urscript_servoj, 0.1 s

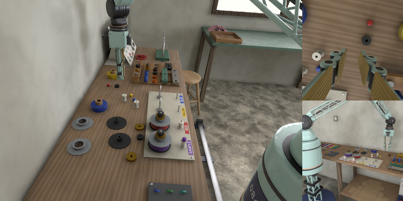R joints 51 58 80 0 44 -50, 608 -709 103, -2 2 -100, 0 -100 -2, 30. Torso joints 228. Base. Camera 435 312 610, 0 -84 -55, -100 -4 6
servoj([0.8853, 1.0159, 1.3899, -0.0078, 0.7661, -0.8801])
rq_move(212)
set_torso([0.228])
set_base([0.000, 0.000, 0.0000])

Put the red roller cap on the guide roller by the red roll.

servoj([0.8637, 1.0865, 1.2614, 0.0000, 0.7963, -0.8651])
set_base([0.000, 0.000, -0.0001])
